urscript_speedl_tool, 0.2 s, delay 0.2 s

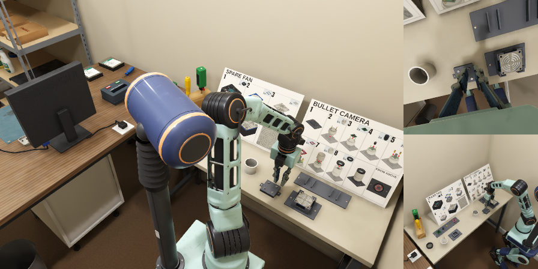R 303 944 802, 3 100 3, 78 -1 -62, 18. Base. Camera 1008, -1 66 75, 100 1 0

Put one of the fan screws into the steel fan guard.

speedl(in_tool([-0.003, -0.002, 0.023, 0.00, 0.00, 0.00]), a=5)
rq_move(221)
set_base([0.000, 0.000, 0.00])
